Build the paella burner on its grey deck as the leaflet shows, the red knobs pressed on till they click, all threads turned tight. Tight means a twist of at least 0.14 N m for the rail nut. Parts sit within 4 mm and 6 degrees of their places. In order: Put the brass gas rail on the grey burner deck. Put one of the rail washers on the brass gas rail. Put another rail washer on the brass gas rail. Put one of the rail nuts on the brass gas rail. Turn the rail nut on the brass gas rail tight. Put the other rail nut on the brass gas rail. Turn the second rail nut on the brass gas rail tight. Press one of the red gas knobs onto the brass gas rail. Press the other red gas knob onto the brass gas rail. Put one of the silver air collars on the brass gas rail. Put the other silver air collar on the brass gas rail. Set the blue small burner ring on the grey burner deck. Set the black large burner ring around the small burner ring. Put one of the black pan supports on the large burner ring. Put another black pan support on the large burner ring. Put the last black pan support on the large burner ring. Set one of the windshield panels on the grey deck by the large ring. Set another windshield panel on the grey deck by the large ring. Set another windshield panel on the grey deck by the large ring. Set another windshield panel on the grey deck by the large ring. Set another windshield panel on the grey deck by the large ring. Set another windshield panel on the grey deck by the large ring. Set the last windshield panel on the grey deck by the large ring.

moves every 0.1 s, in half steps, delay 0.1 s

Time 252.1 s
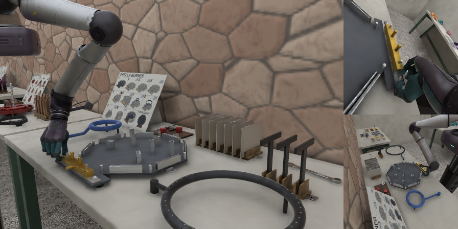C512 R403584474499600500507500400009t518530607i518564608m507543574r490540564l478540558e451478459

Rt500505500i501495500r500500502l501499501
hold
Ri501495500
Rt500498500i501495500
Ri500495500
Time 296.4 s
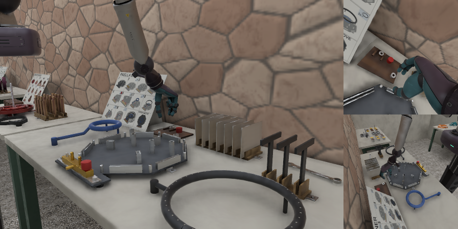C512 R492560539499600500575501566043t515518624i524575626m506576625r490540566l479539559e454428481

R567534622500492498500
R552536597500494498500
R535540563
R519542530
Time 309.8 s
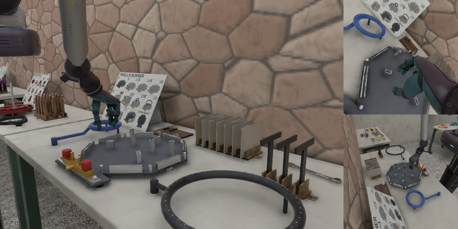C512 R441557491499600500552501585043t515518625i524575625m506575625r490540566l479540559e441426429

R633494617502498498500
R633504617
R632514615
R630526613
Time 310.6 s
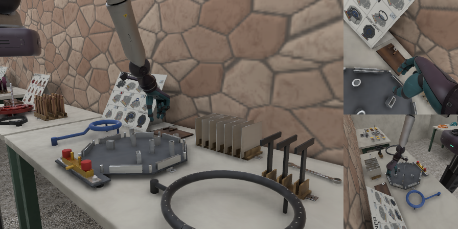C512 R484561527499600500551500586043t515518625i524575625m506575625r490540566l479540559e454434458

R590544575500500498500
R559548548
R533548525
R511536509
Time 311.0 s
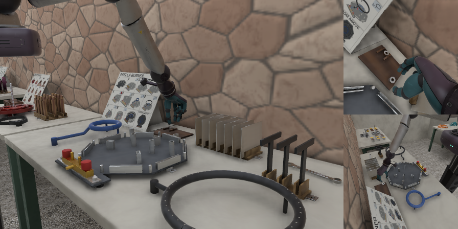C512 R500568540499600500551500586043t515518625i524575625m506575625r490540566l479540559e457449467

hold
R500506500
hold
hold
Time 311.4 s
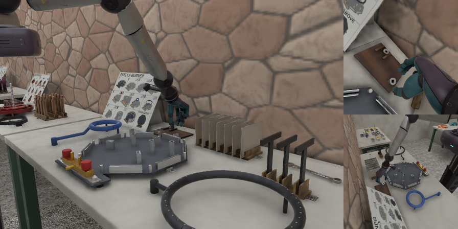C512 R501573541500600500552500586043t515518625i524575625m506575625r490540566l479540559e457454468

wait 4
R496496500
hold
hold
hold
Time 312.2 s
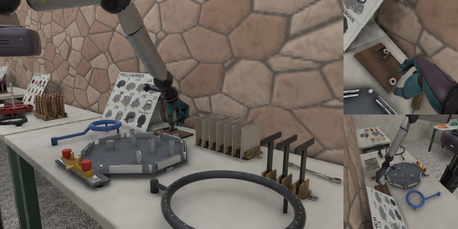C512 R501573542500600500552500586043t515518625i524575625m506575625r490540566l479540559e457455469

hold
R498510498t500504500i500498500m500499500
R498522498t501513498i499494499m500495499r500500498l500500499
R498540498t500505499i500498500m500498500r501500500l500499500
R498546500t501513497i500493499m500493498r500500498l500500499
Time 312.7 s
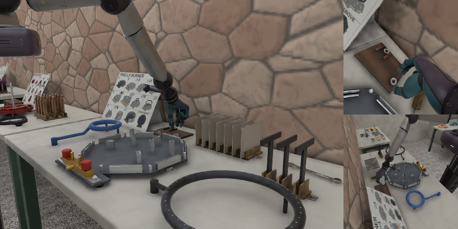C512 R501575542500600500552500586035t515523624i523573625m506574625r490540566l479540559e457456469

R498546500t499495501i501501501m500500501r500500501l500500501
R498536498
R498522498
Ri500501500
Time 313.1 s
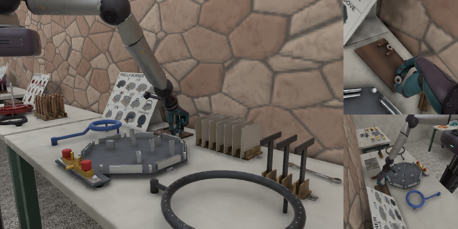C512 R501582542500600500552500586032t515525624i524571626m506571625r490540566l479539559e456464469

hold
hold
Rt500505500i500494500m500495500
hold
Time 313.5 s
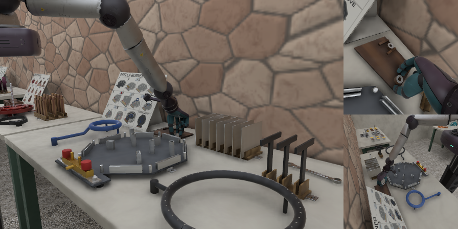C512 R501584542500600500552500586035t515522624i524572626m506572626r490540566l479539560e456465469

Rt500505500i500494500m500494500
Rt500505500i500493500m500494500
Rm500495500
Rt500504500
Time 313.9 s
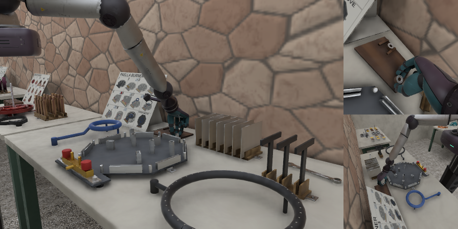C512 R501584542500600500552500586021t515528624i524564626m506564626r490540566l479539560e456465469

Rt501506498i499496498m500497498r500500499
Rt501511497i499494498m500495498r500500497l500500497
R498496500t501512496i499494498m500494497l501500497
R498480500t501514496i499493498m500494498r500500497
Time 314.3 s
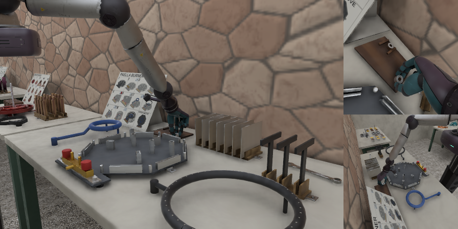C512 R501584542500600500552500586016t515531624i524561625m506562625r490540564l478539558e456465469

R498460500t501514496m500493497r500500497l501501498
R498434498t501513496i498493498l501500498
R495416492r500500497l500500498
R479416474500502500500m499494498l500500498
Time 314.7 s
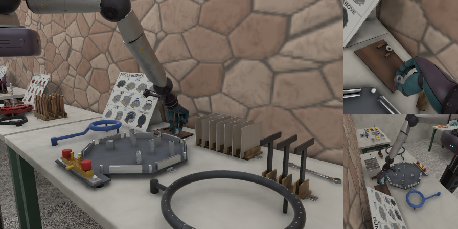C512 R501578542500600500551500586015t515531624i524561625m507562625r490540561l479540555e456461469

R461428450500504500500t501512497i499494498r500501497l500500498
R435450418500508500500t501511497l500501498
R417468394500510500500r500501498l500501498
R403482377500510500500m500495498
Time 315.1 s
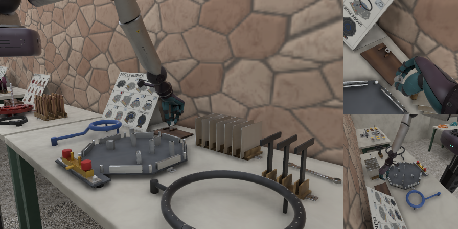C512 R495567534501600500554499584015t515531624i524561625m506562625r490541558l479540552e457446465

R396488370500510502500t501510497r499501499l500501499
R394488366500510502500i499495498e472462400
R394488366500512502500r500501499e465468393
R392488366498512500500e458476390
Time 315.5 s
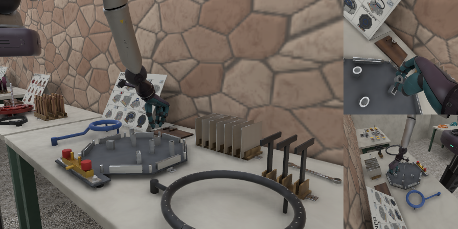C512 R479566513500600500558499581016t515531624i524561625m506562625r490542557l478541551e453437452

R392488368498512500500e452480390
R392488368500510500500t501512496i499494498r499501499e444482387
R394488370500510500500t501513496i499493498m500493497e434486382
R392490370500510502500
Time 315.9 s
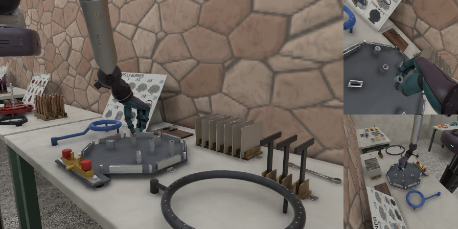C512 R463564492501600500563500577015t515531624i524561625m506562625r490542556l478542551e446433434

R392488370500512502500t501514496i498492498
R392488370500512502500
R394488368500512500500
R394490372500510500500t500513496i499493498
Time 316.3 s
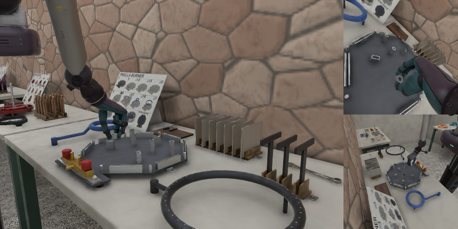C512 R446563472500600500568500573015t515531624i524561625m506561625r489543556l478542551e433431415

R399490380500510500500m500494498e348490395
R413498398500508502500t500512497i499494498e361498416
R431510421500506502500t501511497e389508439
R457526450t501510497e432524461
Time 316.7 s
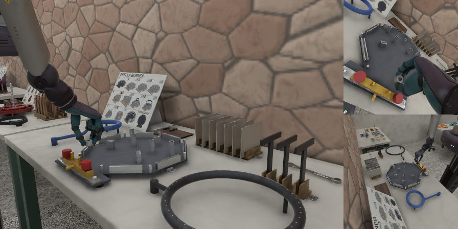C512 R431562453501600500572499569015t514531624i524561625m506562625r489543556l478542551e411430398

R477536472i499495499m500495498
R491528489t501509498i499496499
hold
R498504500498502500500
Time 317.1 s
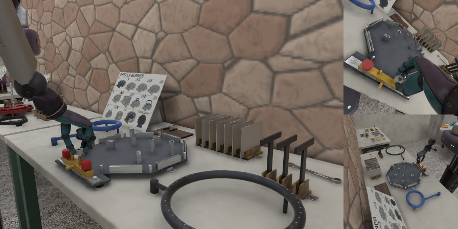C512 R427567448500600500573500569016t514531624i524561625m506562625r489543556l478542551e402434393

Rt501509498
Rt501508498i499496499m501496499
Rt501507498i499497499
Rt500506498m500497499r500500501
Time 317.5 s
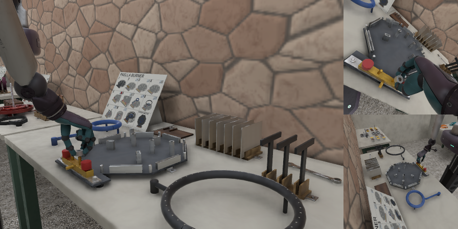C512 R427567448500600500573500568016t514531624i524561626m506562625r489543556l478542551e403435393

Rt500505499i500497499
R500502502r500500501l501500501
R500506502t501507498m500496498
R500510502t501508498i499497499
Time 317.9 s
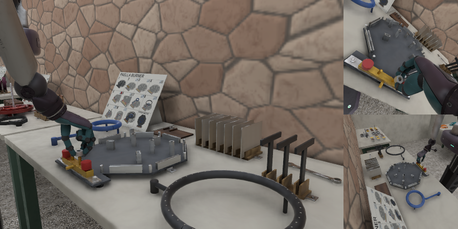C512 R427568448500600500573500568016t514530624i524561625m506562625r490542557l478542552e403435393

R500514502t501507498
R500518502t501508498
R498522502t501509498i499496499r500501499l500500499
R498524502
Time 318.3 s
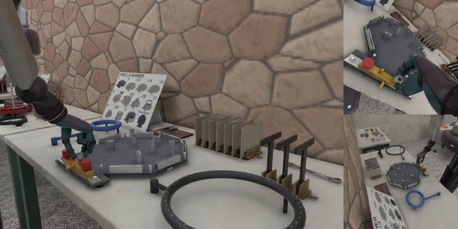C512 R427570448500600500573500568016t515531624i524561625m506562625r490543557l479542552e404437393

R498526502m500495498
R500522500
R500520500
Rt500507498m500496499
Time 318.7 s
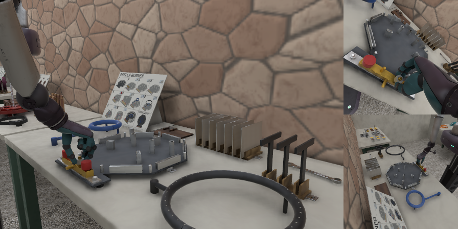C512 R427574448500600500573500568016t515531624i524561626m506562625r490543556l478542551e405441393

Ri499496499
hold
Rt500507498i499497499m500497499
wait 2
Rt500504499i500498499m500498499
Rt500500501i500499500m500500501
Rt500498500i500502500m500502500
Rt500496500i500504500m500504500
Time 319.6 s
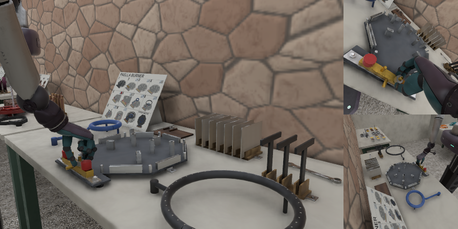C512 R427576448500600500573500568018t514529625i524562625m506562626r490543556l478542551e405443393

Rt500491500i500511500m500510500r500499502l500499501
Ri500510500m500510500r500498506l501497503
Rt501496500i500506500m500506500r500499504l501498505
Rm500501500r500497504l500499503
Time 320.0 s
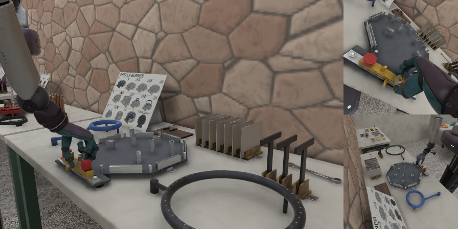C512 R427576448500600500573500568036t514521625i524572625m506572625r490542560l479539553e405443393

Rr500498504l500500502
Rl500500502
R498488502
R498468502r500501502l501500502
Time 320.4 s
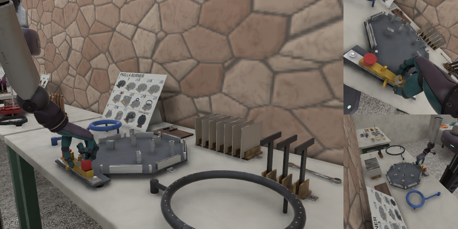C512 R427576448500600500573500568036t515521624i524573625m506572625r490539564l478539557e405443393

R500448502e484454500
R500430502l501500502e480434502
R508430517e497436510
R520440540l500500501e533448527
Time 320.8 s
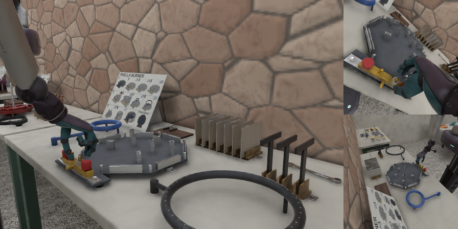C512 R427568448500600500573500568036t515521624i524573625m506572625r490540566l479539559e404437393

R540454574e582464550
R559462608e623478580
R574464633500498500500e648478609
R579466647
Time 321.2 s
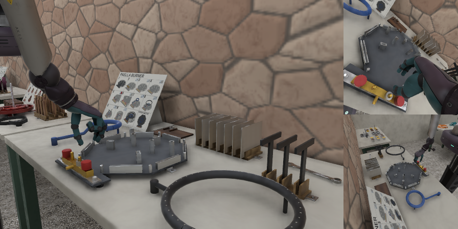C512 R434561460500600500573500568036t515521624i524573625m506572625r490540566l479539559e413430399

R582466654
R582468656
R583472658
R582476656
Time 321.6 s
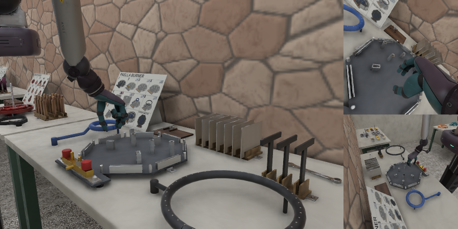C512 R448556483499600500573501569036t515521624i524573625m506572625r490540566l479539559e436426421

R583484658
R585490658e554494655
R585498658
R583504658
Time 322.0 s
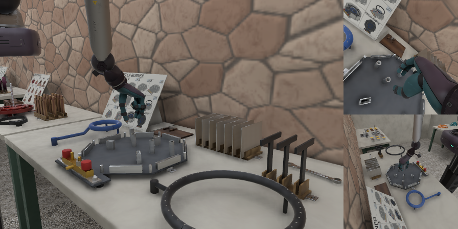C512 R461555508499600499573501569036t515521624i524573625m506572625r490540566l479539559e448423446

R583512658
R583520658502498498500
R584526656
R582532654
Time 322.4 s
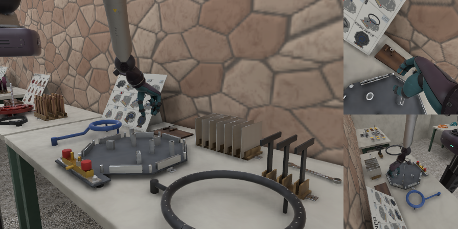C512 R475557533500600500572501569036t515521624i524573625m506572625r490540566l479539559e453425470

R582534652
R582536650
R575536639
R565536620
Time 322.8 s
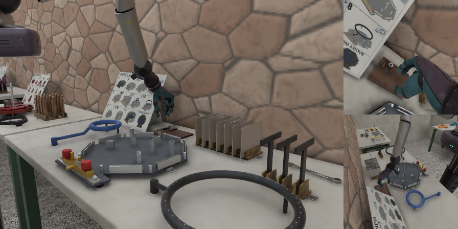C512 R489564557499600500572501569036t515521624i524573625m506572625r490540566l479539559e452433494

R547540590
R530544553
R515540525
R505526506
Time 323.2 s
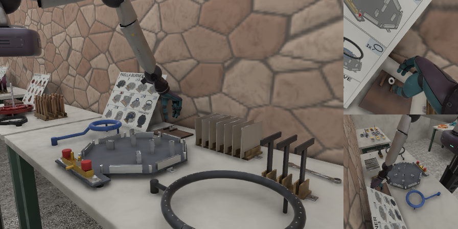C512 R496571571500600500572500570036t515521624i524573625m506572625r490540566l479539559e448444510

hold
hold
hold
hold
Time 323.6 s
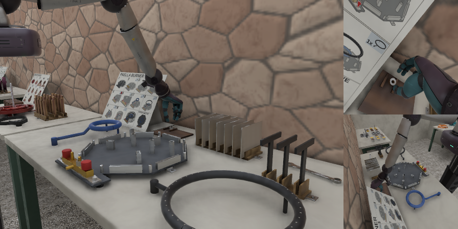C512 R496573571500600500572500569036t515521624i524573625m506572625r490540566l479539559e448448512

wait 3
R500496496
hold
hold
R500510498
R500522498
R498540498
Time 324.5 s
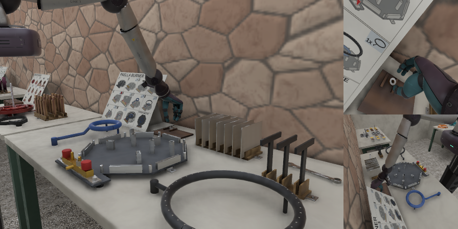C512 R497574571500600500572500569036t515521624i524573625m506572625r490540566l479539559e448448511

R498548496
R498546496
R500536496
R500522498
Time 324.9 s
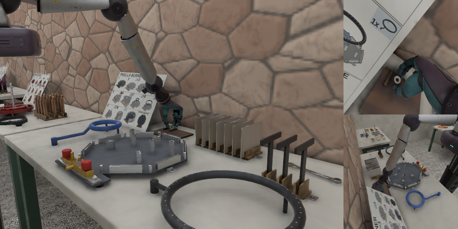C512 R496582571500600500572500569036t515521624i524573625m506572625r490540566l479539559e448455511

hold
hold
hold
hold
Rt500511500i500489500m500489500
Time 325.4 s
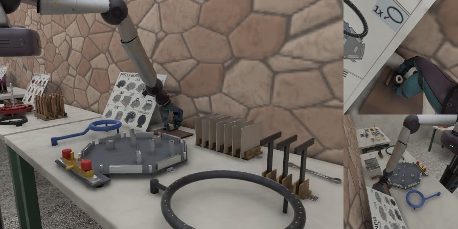C512 R497584571500600500572500569037t515521624i524573625m506572625r490540566l479539559e447458511

Rt500507499i499497500m500497499r500500499
Rt501512497i499496498m500495497r500500497l500500498
Rt501512496i499497498m500495497l501500497
R498488496t501507498i500498499m500496499r500500497
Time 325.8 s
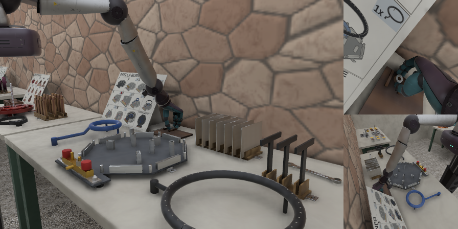C512 R497584571500600500572500570021t516531623i523566624m506568624r490540564l479539558e447459511

R500470496i500496500m500496500r500500497l501501497
R497452494i499495500r500500497
R493440487t500504499i499494499r500500497l500500498
R478440466500498500500t500506499i499494499m500497500r500500497l500500498
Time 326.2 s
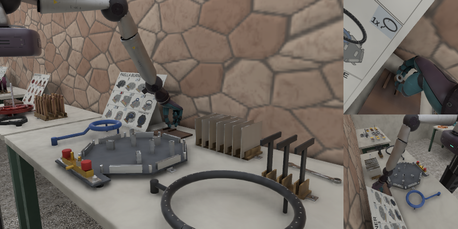C512 R496580571500600500572500569017t516533622i523566625m506564624r490540561l479540555e448455511

R459444438500496500500t501507499l500500498
R438448410500494500500t501508498m500497499r500501498l500501498e536432396
R422448387500492500500t501510497i499493498m500496498r500501498
R411446376500492502500t501511497i499492498m500495498l500501499
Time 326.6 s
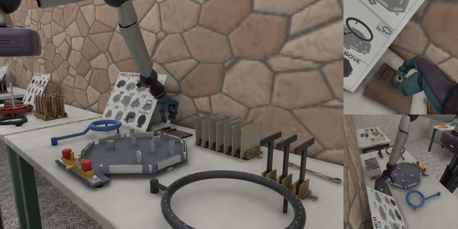C512 R490572561501600500571500571016t515533623i523565625m506563624r490541558l479540552e451445503

R406444369500492502500t502513496i499491497r500501499l500501499
R404446367500492502500
R404450365500490502500m500495499r499501499
R403456363500490502500r499501499
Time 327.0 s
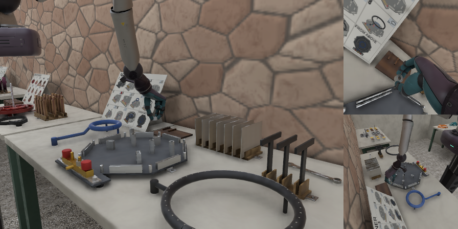C512 R476564541501600500568500574016t515533623i523564625m506563624r490542557l478541551e455434481

R403460361500490500500e483468355
R401466361500492500500e475478352
R399474362500492502500e467486351
R401480361500492502500
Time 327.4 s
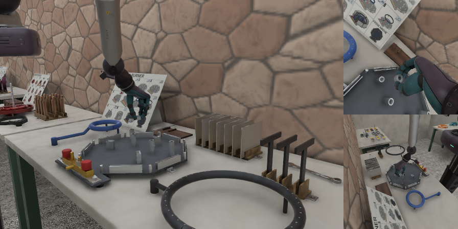C512 R461558519501600500564500577016t515533623i523564625m506563625r490542556l478541551e453428459

R401488361500490502500
R399496362500490502500
R399502362500490500500
R399508362500492500500
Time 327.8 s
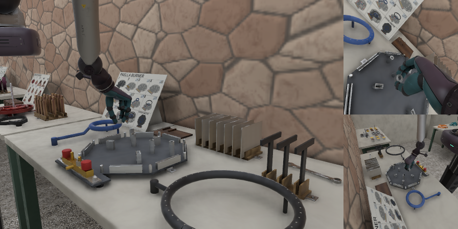C512 R446556497500600500560500580016t515533623i523564625m506563625r490542556l478541551e445427435

R399512362500492500500e379518344
R399516364500492502500e357518346
R402516365500492502500e330518353
R409518379500492502500e324518373
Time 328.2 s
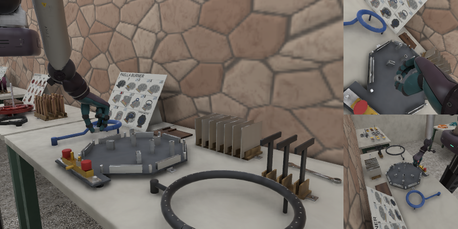C512 R431559475501600500556500583016t515533623i523564625m506563625r490542556l478541551e428430411

R423524397500492500500e343520404
R444532425e402524444
R467542455e461534476
R484538480e497530492
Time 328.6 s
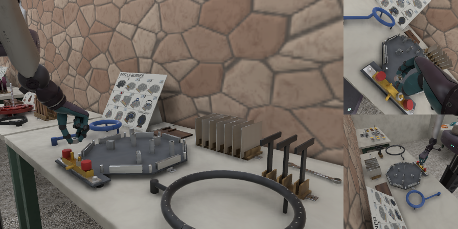C512 R419563460501600501553499585016t515533623i523564625m506563625r490542556l478541551e404433394

R495526494e508524499
Re504512500
hold
hold
